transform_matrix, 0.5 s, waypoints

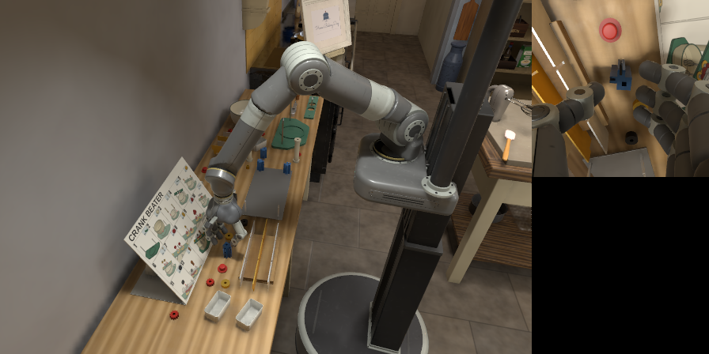R 548 240 94, 0 0 -100, 97 -24 0, 36, tips 0 -31 176, 30 29 178, 0 29 178, -30 29 178. Base. Camera 189 1060 1036, 21 -77 -61, -96 -27 1
matrix: 0.238 0.971 0.002 0.548 0.971 -0.238 -0.001 0.240 0.000 0.002 -1.000 0.094; gripper: 0.036; thumb: 0.000 -0.031 0.176; index: 0.030 0.029 0.178; middle: 0.000 0.029 0.178; ring: -0.030 0.029 0.178
base: 0.000 0.000 0.000

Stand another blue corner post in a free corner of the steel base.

matrix: -0.303 0.953 0.002 0.548 0.953 0.303 0.000 0.240 0.000 0.002 -1.000 0.081
